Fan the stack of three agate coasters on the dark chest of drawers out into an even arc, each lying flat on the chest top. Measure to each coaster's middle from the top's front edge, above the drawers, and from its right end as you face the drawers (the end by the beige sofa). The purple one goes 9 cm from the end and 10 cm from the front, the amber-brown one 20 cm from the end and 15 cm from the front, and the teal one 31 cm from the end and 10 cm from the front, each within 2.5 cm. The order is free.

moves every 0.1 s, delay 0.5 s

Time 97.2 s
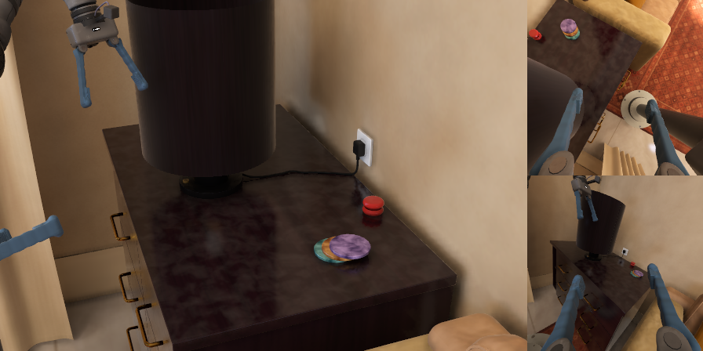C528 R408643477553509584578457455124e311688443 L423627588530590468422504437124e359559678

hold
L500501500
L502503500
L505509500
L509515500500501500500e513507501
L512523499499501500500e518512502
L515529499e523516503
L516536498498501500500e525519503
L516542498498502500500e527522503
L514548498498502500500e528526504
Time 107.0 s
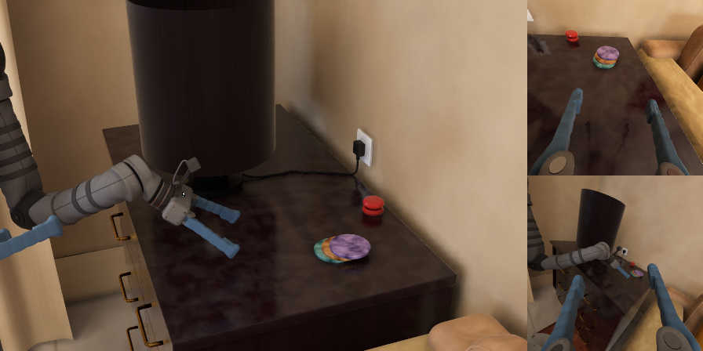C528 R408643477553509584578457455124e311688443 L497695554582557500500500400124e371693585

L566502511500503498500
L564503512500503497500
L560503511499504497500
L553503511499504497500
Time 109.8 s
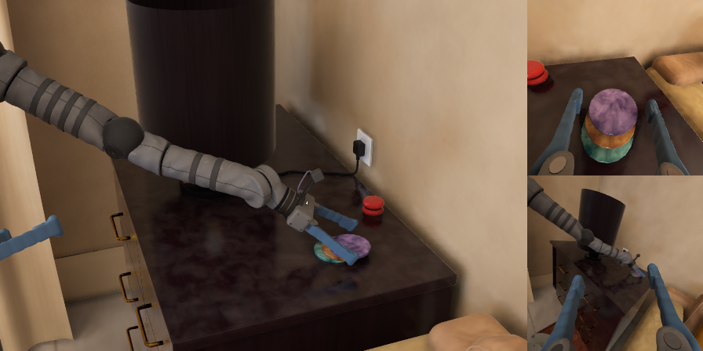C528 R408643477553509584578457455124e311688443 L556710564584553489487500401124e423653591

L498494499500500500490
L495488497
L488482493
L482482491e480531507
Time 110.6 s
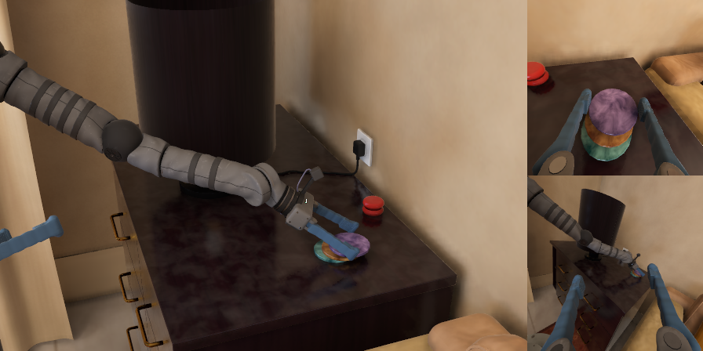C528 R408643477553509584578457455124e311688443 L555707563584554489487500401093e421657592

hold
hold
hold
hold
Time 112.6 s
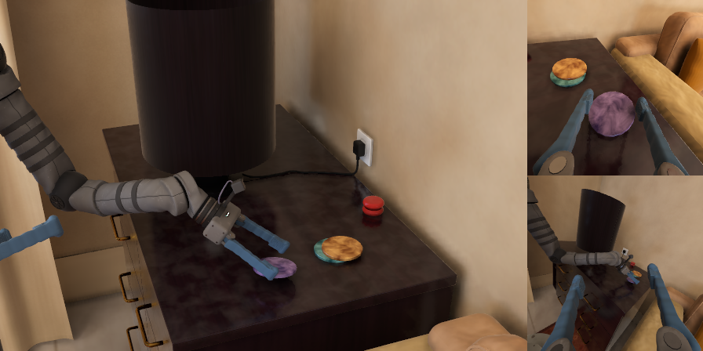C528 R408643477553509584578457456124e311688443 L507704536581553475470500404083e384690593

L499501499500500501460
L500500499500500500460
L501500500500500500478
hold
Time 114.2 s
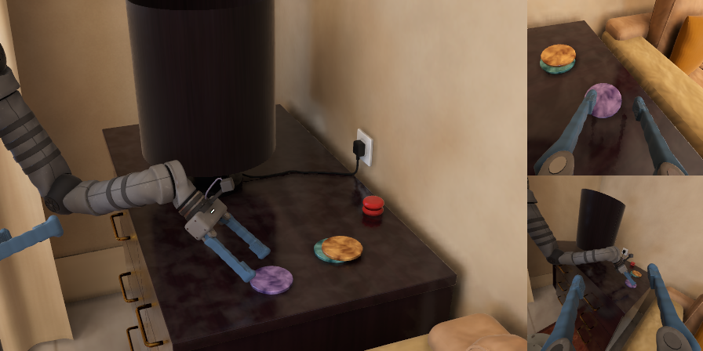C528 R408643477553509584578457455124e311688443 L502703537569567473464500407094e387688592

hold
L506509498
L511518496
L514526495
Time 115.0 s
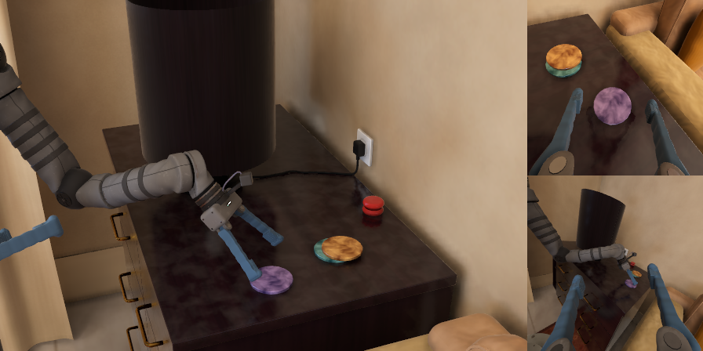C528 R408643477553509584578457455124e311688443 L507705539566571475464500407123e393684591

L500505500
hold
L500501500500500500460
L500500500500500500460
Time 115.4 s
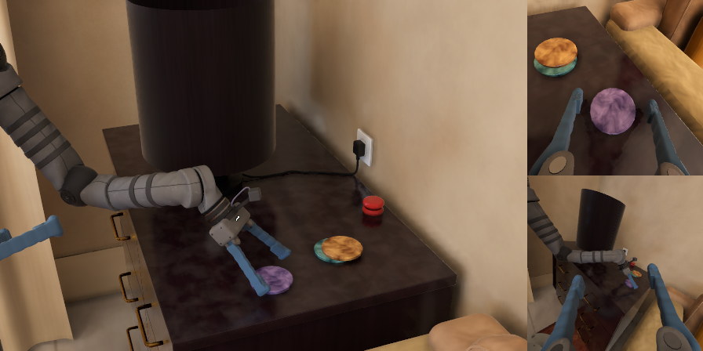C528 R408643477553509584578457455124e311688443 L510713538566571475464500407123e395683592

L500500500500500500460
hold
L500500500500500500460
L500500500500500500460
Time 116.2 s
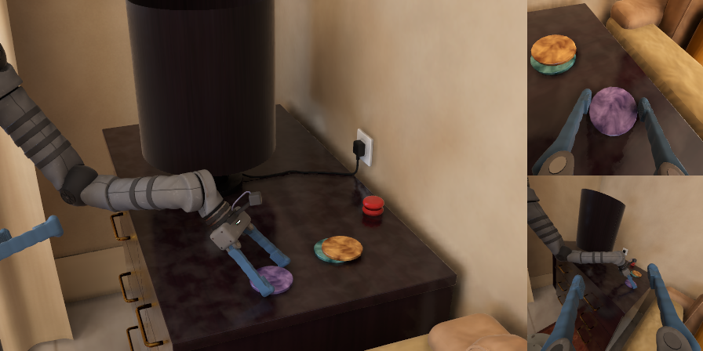C528 R408643477553509584578457455124e311688443 L510714538566571475464500407092e394684592

L482481490e488505489
L484486492
L491492496
hold
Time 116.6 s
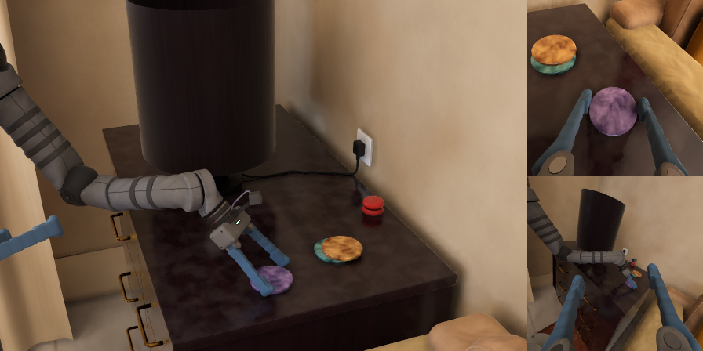C528 R408643477553509584578457455124e311688443 L509712537566571475464500407092e394684592

hold
hold
hold
hold
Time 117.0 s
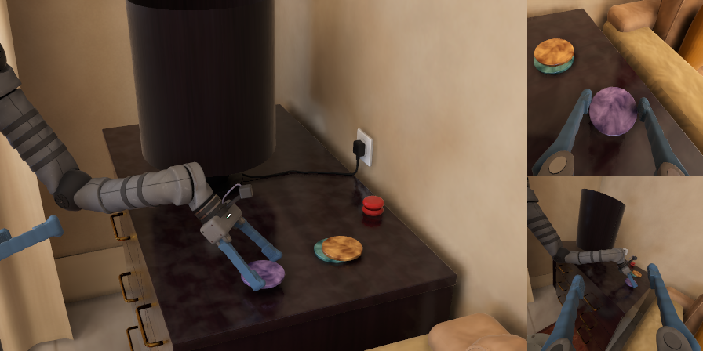C528 R408643477553509584578457455124e311688443 L505708535566571475464500407092e391685589

L491499495500501500500
L481498490500503500500
L467497482500504500500
L459496478500505500500
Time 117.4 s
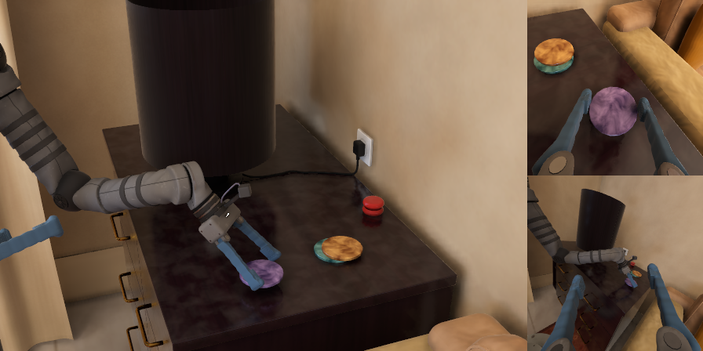C528 R408643477553509584578457455124e311688443 L505708535566571475464500407092e391685589

L452498474500506500500e469513492
L451501474500507501500e468513493
L455507476500506501500e470511495
L463511480500506501500e475509499
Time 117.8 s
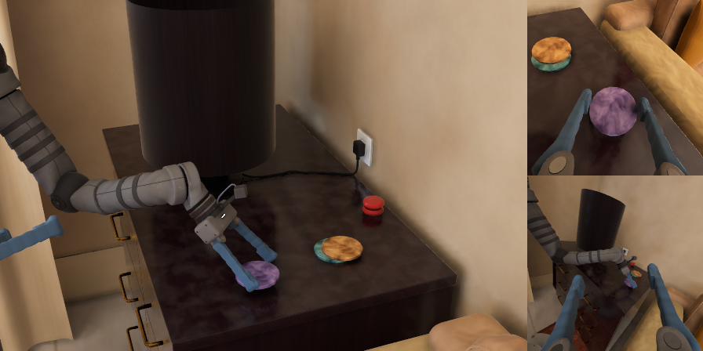C528 R408643477553509584578457455124e311688443 L500707532565571473462500407092e388687588

L474516486
L484518492500504500500
L492516496
L497511498
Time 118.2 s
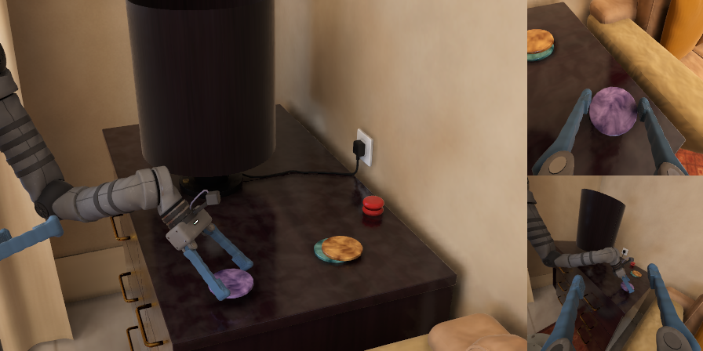C528 R408643477553509584578457455124e311688443 L485707523563571469456500410092e378691586

L499506499
hold
hold
hold
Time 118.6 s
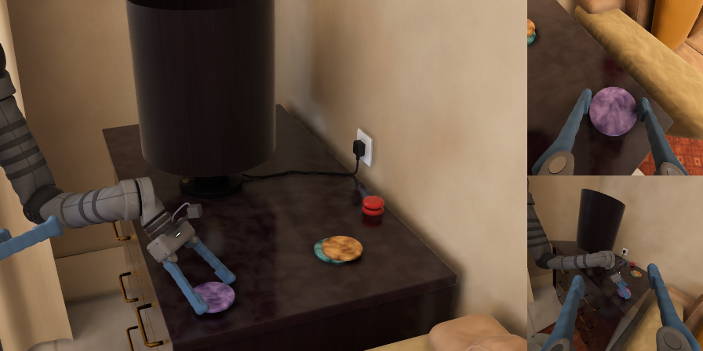C528 R408643477553509584578457455124e311688443 L478713519562571466452500412092e373693587

L500500501500500500517
hold
hold
L500500500
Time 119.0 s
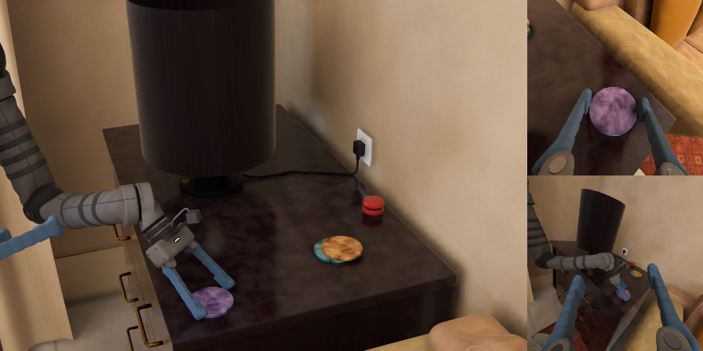C528 R408643477553509584578457455124e311688443 L478714519561571466451500413092e373693588

hold
hold
L501494501500499500500
L504486502500498499514
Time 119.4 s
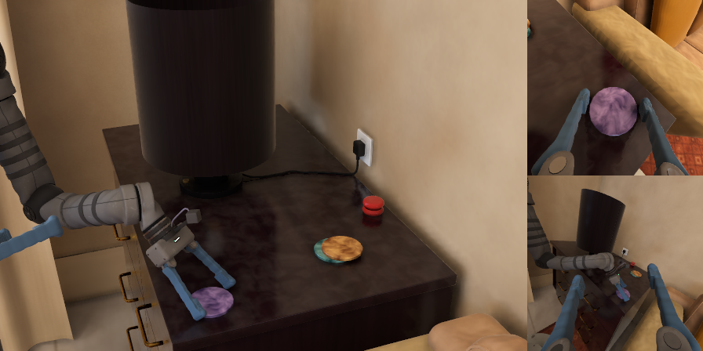C528 R408643477553509584578457455124e311688443 L478714519561571466451500413109e373693588

L513478508499496498500
L524474514499493498500
L537474522499491497500e520491494
L547477527499490497500e525489495
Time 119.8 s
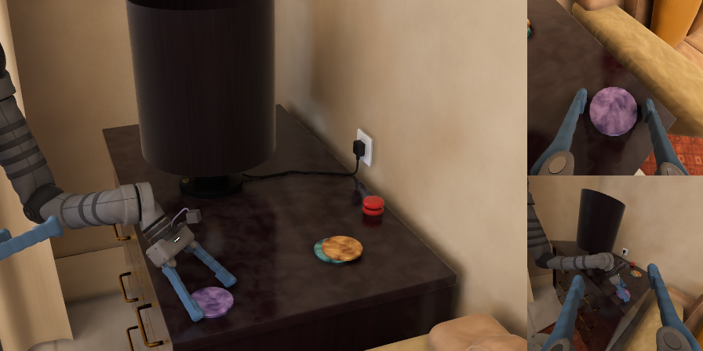C528 R408643477553509584578457455124e311688443 L478714519561571466452500413109e373693588

L553483532499489497500
L556488534499489496500
L557491535499489496500
L557493536499489496500
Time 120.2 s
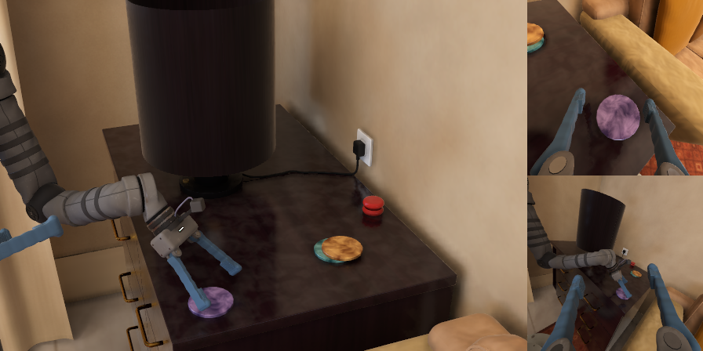C528 R408643477553509584578457455124e311688443 L484706523565570469457500410123e377692586

L558494536499489496500e532483506
L558495536499489496500
L557497535499489496500
L557498536499488496500
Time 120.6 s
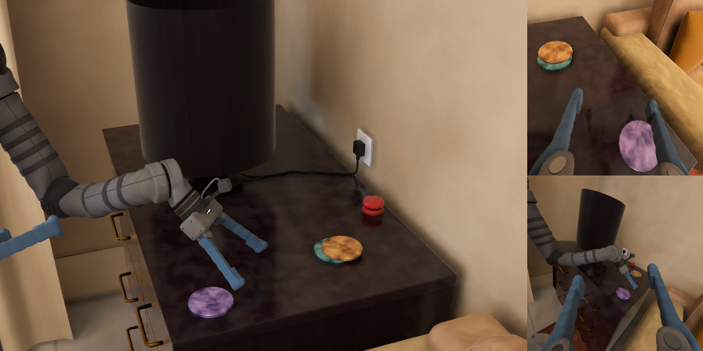C528 R408643477553509584578457455124e311688443 L501702534571567477468501405123e387687587

L556500535499489496500
L554500533499489496500
L549501531500490496500
L542502527500491497500
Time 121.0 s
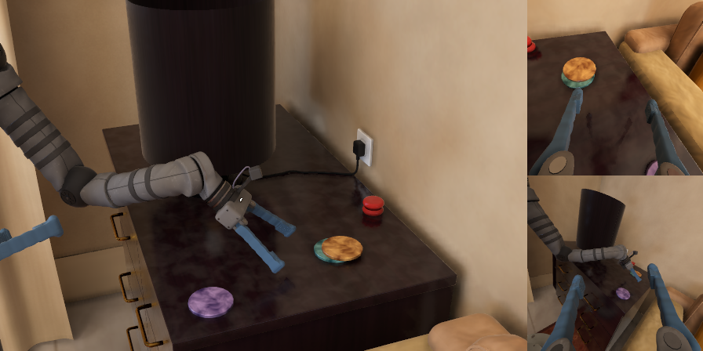C528 R408643477553509584578457455124e311688443 L520700547576564485480501402123e398681590

L534502522500493497500
L526503516500495498500
L516502510
hold
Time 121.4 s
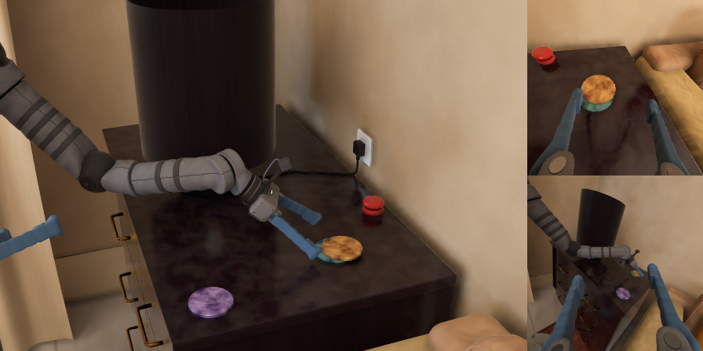C528 R408643477553509584578457455124e311688443 L538700558579561494493500400123e409672592

hold
hold
hold
L506509499
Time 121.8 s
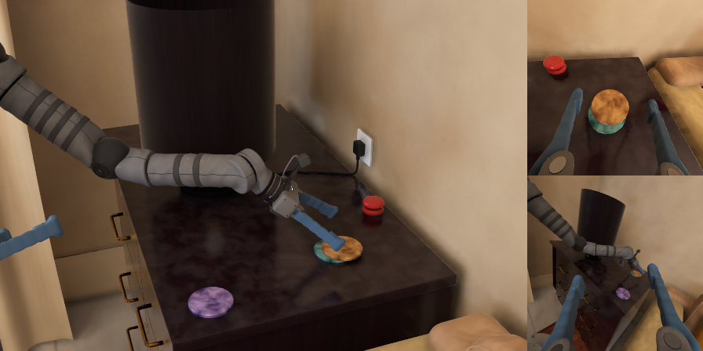C528 R408643477553509584578457455124e311688443 L547701565581559500500500400123e415665592

L512519499
L515526499500500501500
L512527500
L507523501
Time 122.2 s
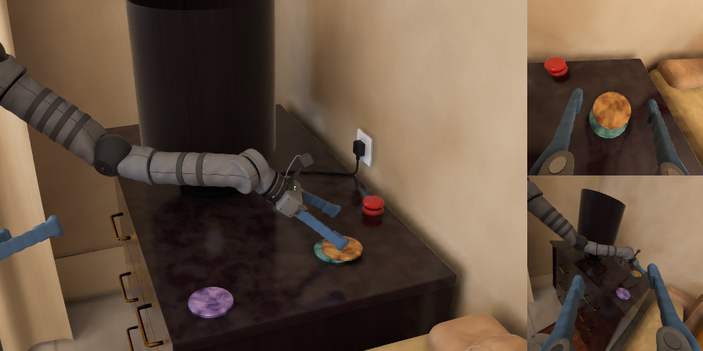C528 R408643477553509584578457455124e311688443 L548701565581559500500500400123e416664592

L503518501500500501500
hold
hold
hold
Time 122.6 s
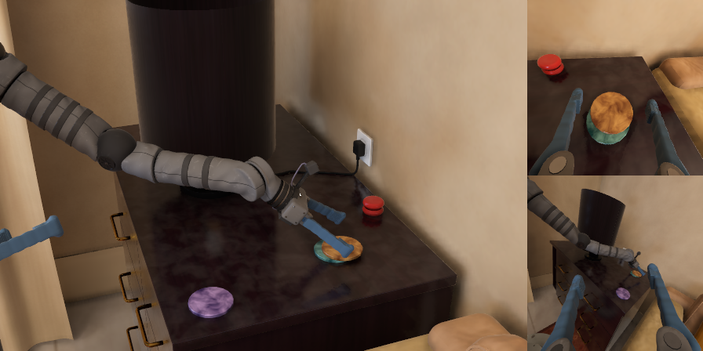C528 R408643477553509584578457455124e311688443 L552707565581559500500500400123e420658590

L500501500500500500460
L500500500500500500460
L500500500500500500460
hold
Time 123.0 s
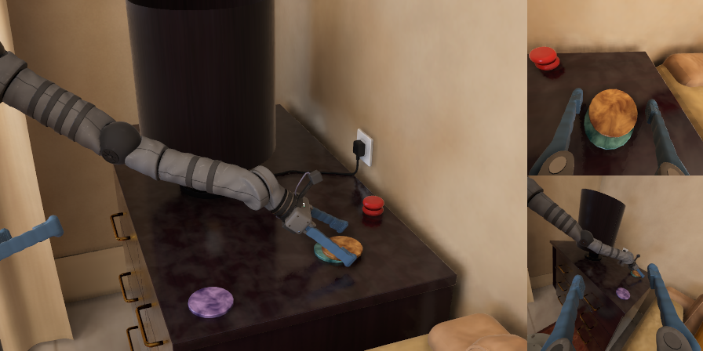C528 R408643477553509584578457455124e311688443 L553712565580560500500500400123e422654588

L500501500500500500460
L500500500500500500460
L500500500500500500490
L500500500500500500490
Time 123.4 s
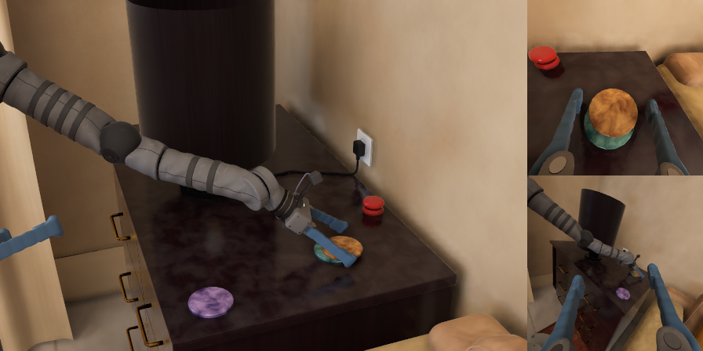C528 R408643477553509584578457455124e311688443 L553712565580560500500500400121e422654588

L500499500500500500490
L498494499
L495488499
L487483497
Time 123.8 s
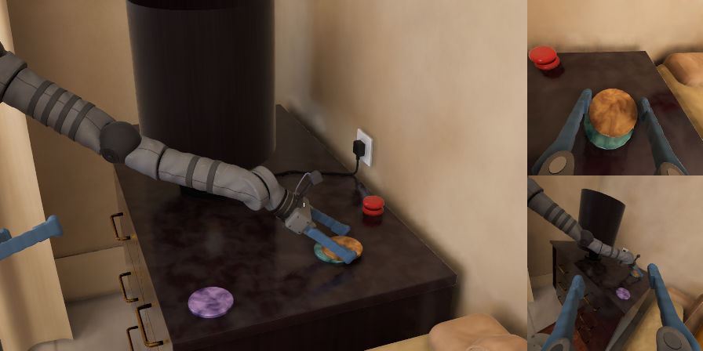C528 R408643477553509584578457455124e311688443 L553712565580560500500500400092e422654588

L481481497e478533507
L482486498
hold
hold
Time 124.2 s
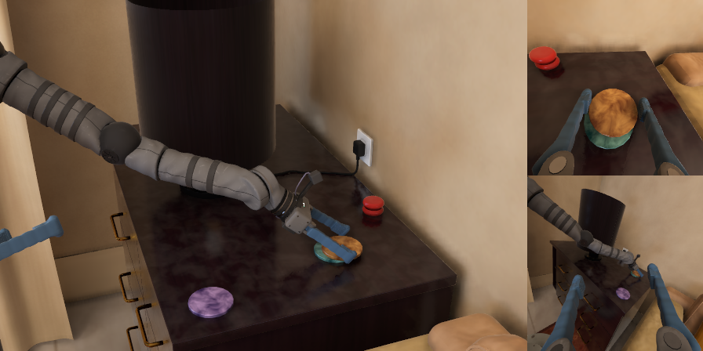C528 R408643477553509584578457455124e311688443 L552711565580560500500500400092e421656589

hold
hold
L489499497500502500500
L477499495500505500500
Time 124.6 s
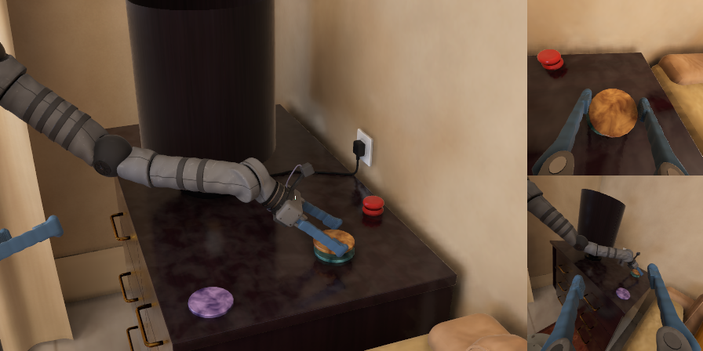C528 R408643477553509584578457455124e311688443 L547706564580560500500500400092e415665590

L461499493500509500500
L450499491499511500500
L442499489499513500500
L438500488500514500500e454538524
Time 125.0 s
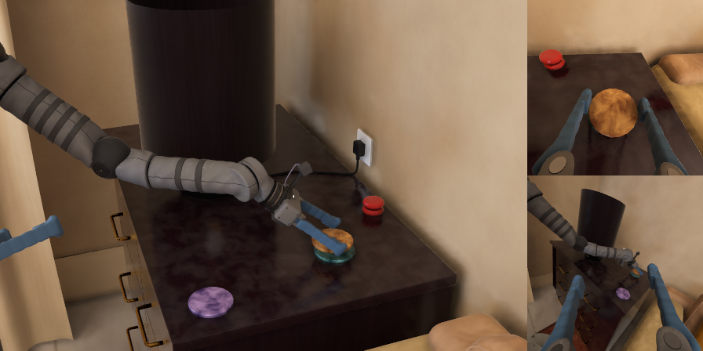C528 R408643477553509584578457455124e311688443 L545705564580560499499500400092e415665591

L437501487500515500500e454533524
L436502487500515500500e455529524
L436502487500515500500e457524526
L436503487500515500500e463518536
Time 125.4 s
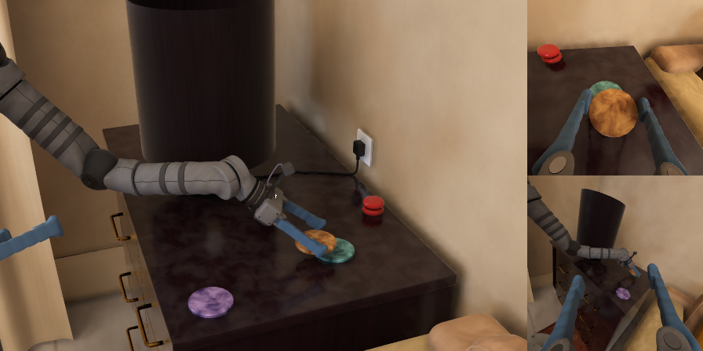C528 R408643477553509584578457455124e311688443 L532705561580560491489500401092e403678597

L437505487500515501500e468512543
L438507488500514501500e470508543
L444511489500513501500e472506537
L452513490499512501500e478502535
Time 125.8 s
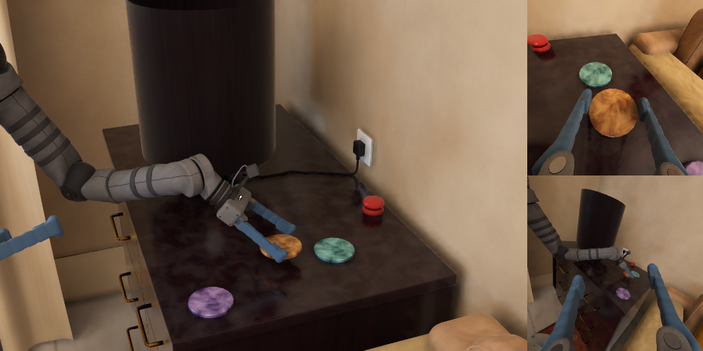C528 R408643477553509584578457455124e311688443 L511705556578559479473500404092e387688604

L465516492499510501500e488497535
L476517495499508501500e494495530
L486516497500505500500e498496520
L494512499500503500500e499498511
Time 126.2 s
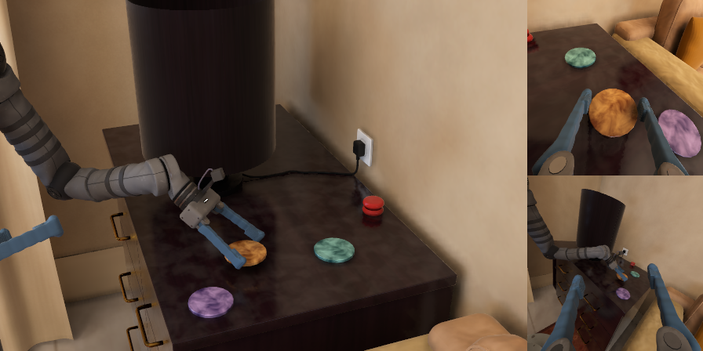C528 R408643477553509584578457455124e311688443 L491707552573560467459501409092e376692616

Le500499505
hold
L500500500
hold
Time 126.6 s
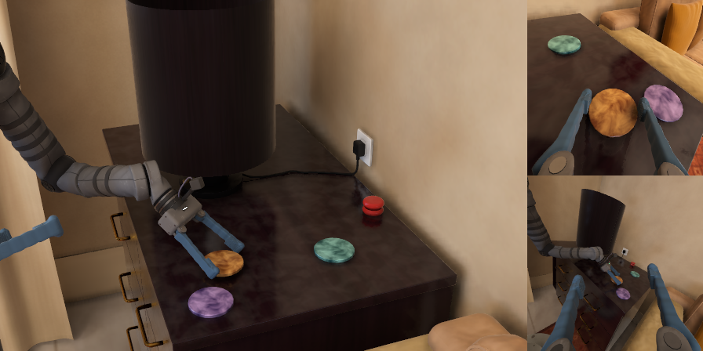C528 R408643477553509584578457455124e311688443 L482712549569560460450500413092e372691626

hold
L500500500500500500518
hold
hold
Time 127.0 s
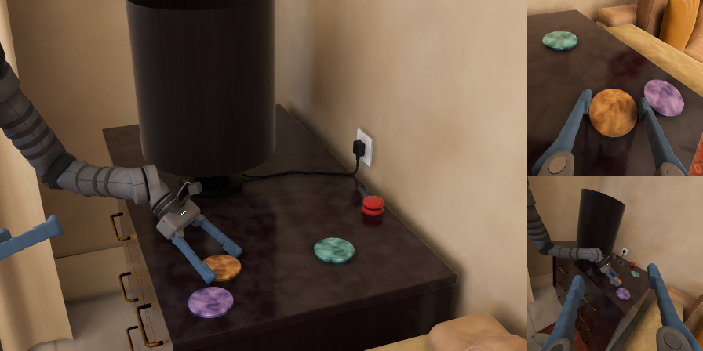C528 R408643477553509584578457455124e311688443 L481714549569560459449500414092e372691627

hold
hold
hold
hold
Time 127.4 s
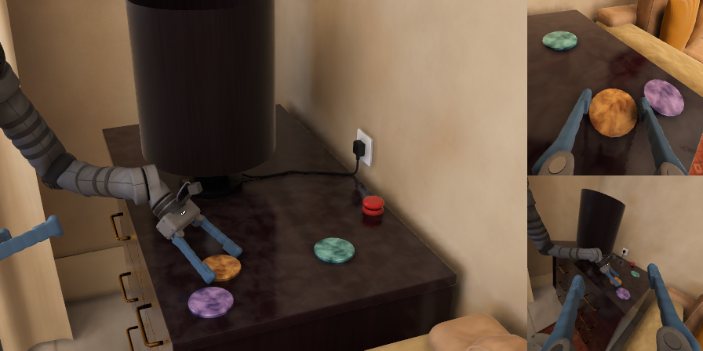C528 R408643477553509584578457455124e311688443 L481714549569560459449500414092e372691627

hold
hold
hold
L501493500500499501500
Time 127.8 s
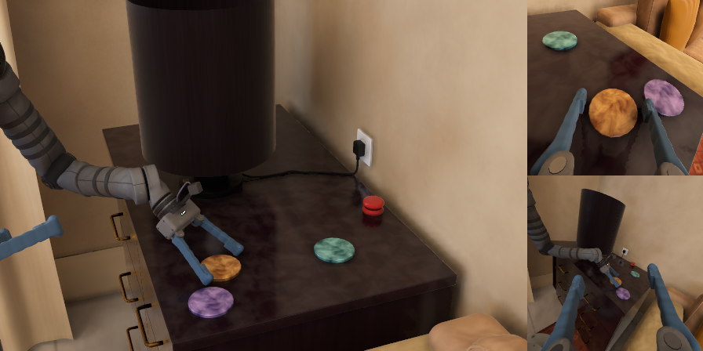C528 R408643477553509584578457455124e311688443 L481714549569560459449500414110e372691627

L504486501500496501514
L514476503500493501500
L526473506501490502500e518499476
L543474510501487502500e529495469
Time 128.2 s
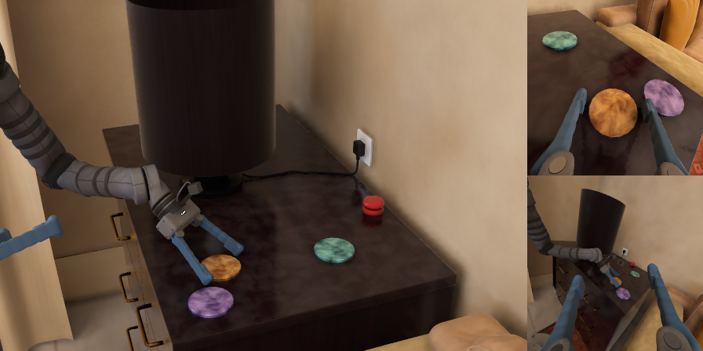C528 R408643477553509584578457455124e311688443 L481714549569560459449500414110e372691627

L555479513501485503500e537491464
L563485516501483503500e542486464
L566490516501482503500e544482464
L567494516501482503500e544477465
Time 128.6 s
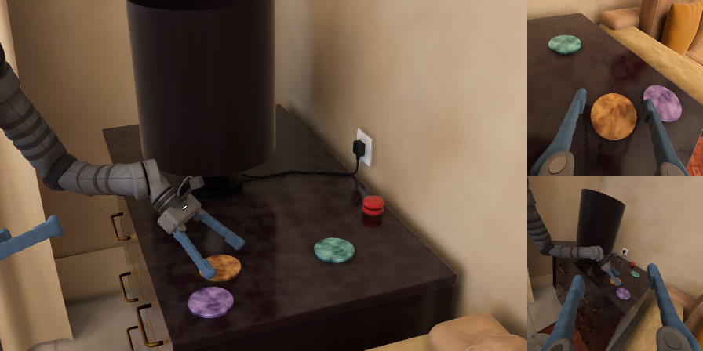C528 R408643477553509584578457455124e311688443 L485708550571561464454500411124e375691623

L567497516501483503500e545473465
L566499517501483503500
L563500516501483503500
L557502514501485502500
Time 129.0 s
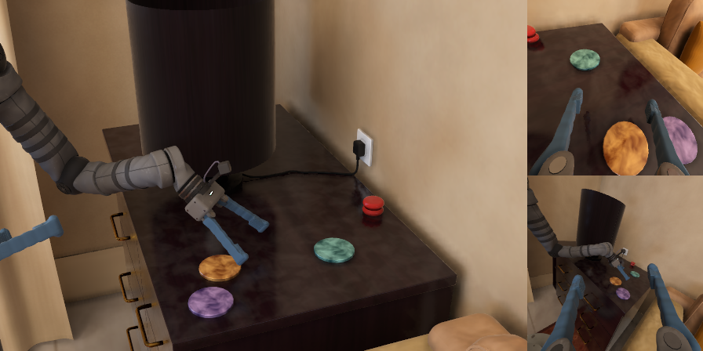C528 R408643477553509584578457455124e311688443 L504702556574563477471499404124e388687613

L550503513501487502500
L540504510501490501500
L531503509501492501500
L519502505501495500500
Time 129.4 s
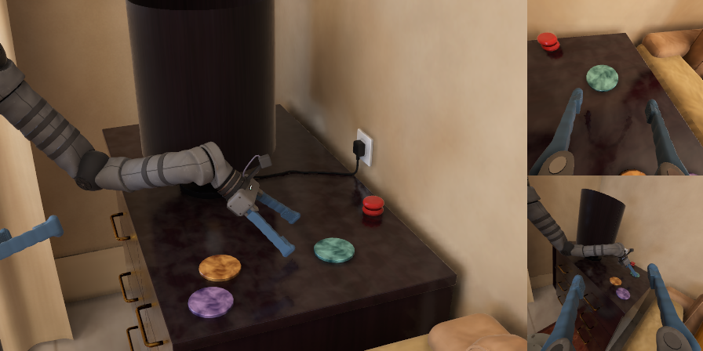C528 R408643477553509584578457455124e311688443 L526702562574567492490499401124e404677602

hold
hold
hold
hold
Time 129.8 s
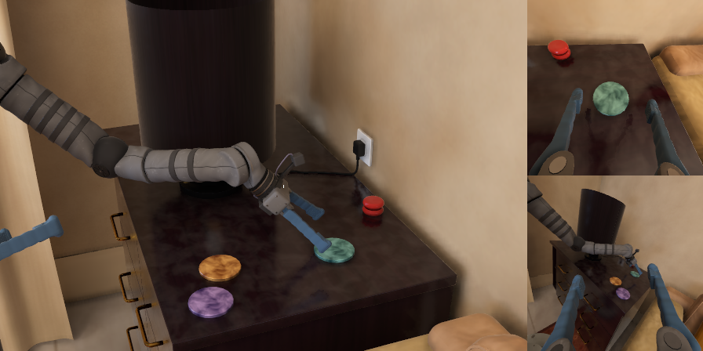C528 R408643477553509584578457455124e311688443 L540703566573568502503499400124e415665596

L507509500
L514518500
L517526500
L514527500
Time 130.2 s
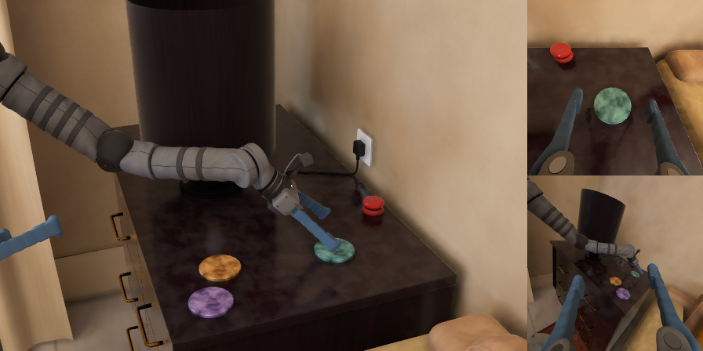C528 R408643477553509584578457455124e311688443 L542703566573568504505500400124e417663594

L508523500
L504517501
L502510501
hold
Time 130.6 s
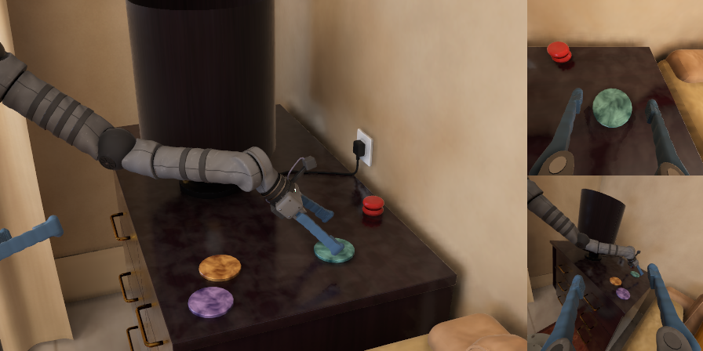C528 R408643477553509584578457455124e311688443 L546707566573568504505500400124e420659593

L500502500
L500500500500500500460
L499500500500500500460
L500500500500500500460
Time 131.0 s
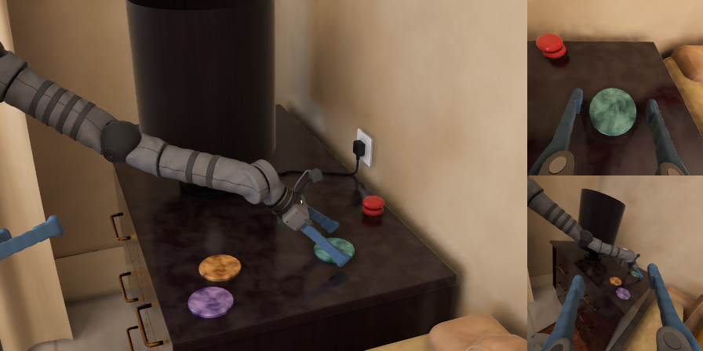C528 R408643477553509584578457455124e311688443 L548714567573568504505500400124e422655590

L500500500500500500460
L500500500500500500460
L500500500500500500490
L500499500500500500490
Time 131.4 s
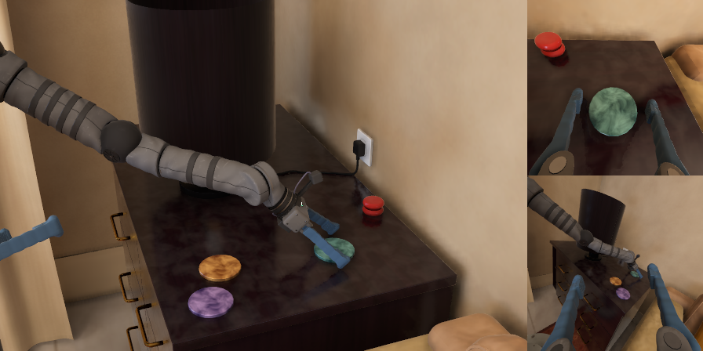C528 R408643477553509584578457455124e311688443 L548714567573568504505500400117e422654590

L498494500500500500490
L495488500
L487483501
L480482502
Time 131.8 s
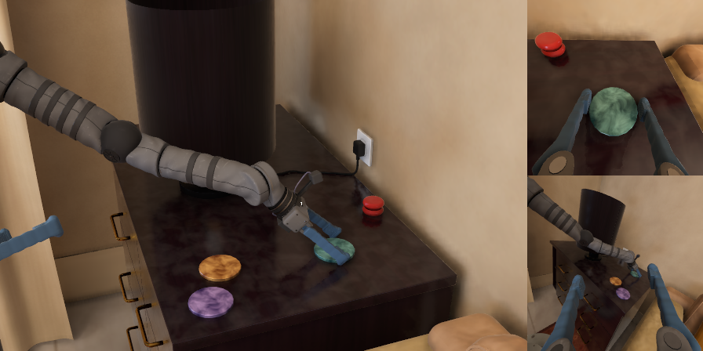C528 R408643477553509584578457455124e311688443 L548714567573568504505500400092e422654590

L482486503
L489492502
hold
hold
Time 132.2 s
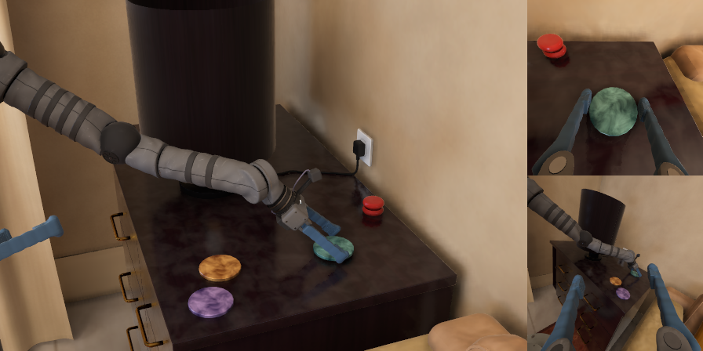C528 R408643477553509584578457455124e311688443 L547711567573568504505500400092e421658592

hold
hold
L489499501
L476499502
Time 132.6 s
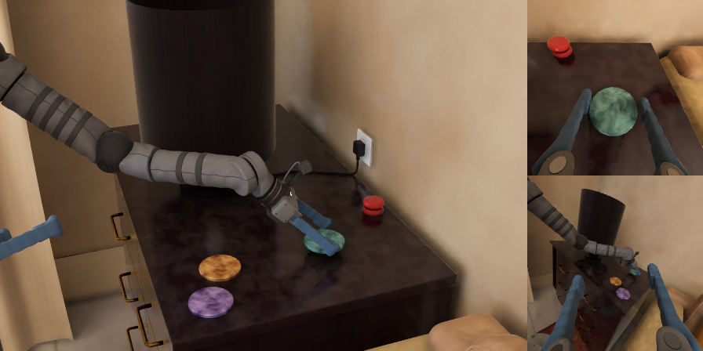C528 R408643477553509584578457455124e311688443 L542708567573568504505500400092e416664595

L458499504500501500500e466539514
L447498506e457544516
L439498507500502500500e451545516
L435498508
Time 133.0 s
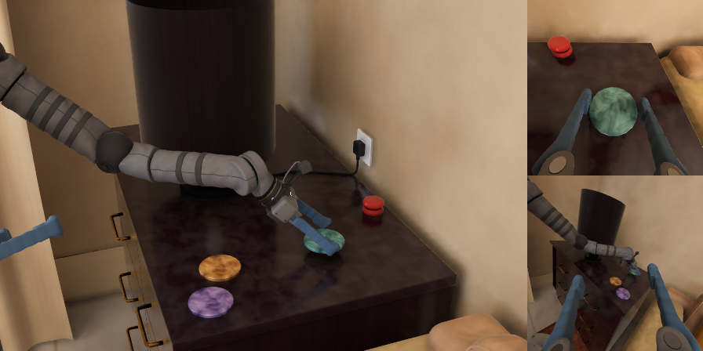C528 R408643477553509584578457455124e311688443 L542708567573568504505500400092e416664595

L434499508
L433499507500501501500
L433499507500501501500
L433499507500502501500e446525512
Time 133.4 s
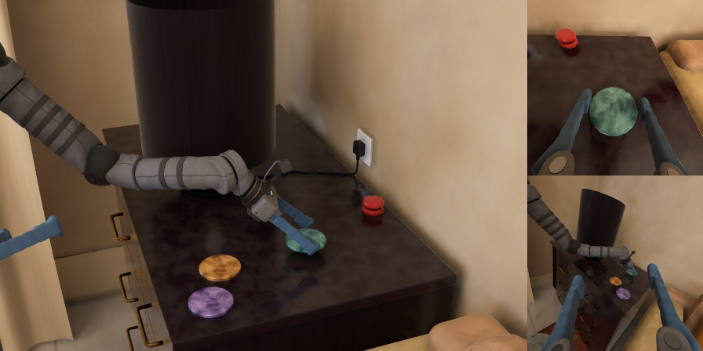C528 R408643477553509584578457455124e311688443 L526707568573568503504500400092e403678600

L432500508e444522512
L433502508501502500500e443519512
L433503507
L436505507
